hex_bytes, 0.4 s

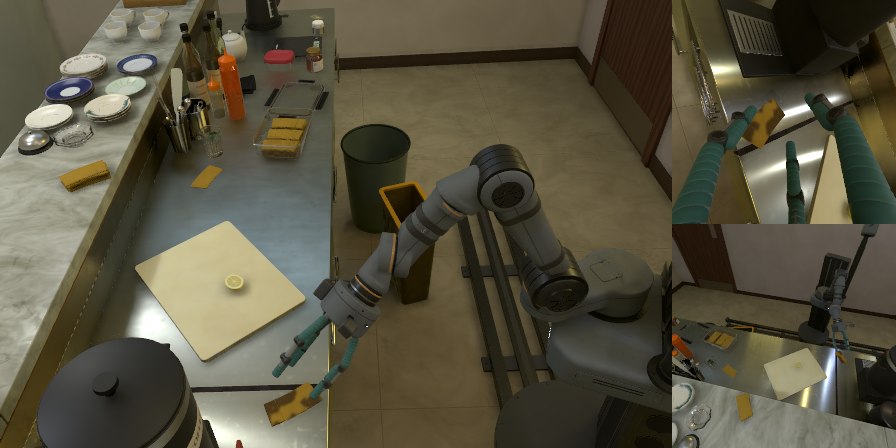R -128 940 646, -65 64 -40, -54 -77 -34, 85. Base. Camera 1807, -4 66 75, 100 5 0

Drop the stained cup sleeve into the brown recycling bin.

7FB7E986080080080055E800800800
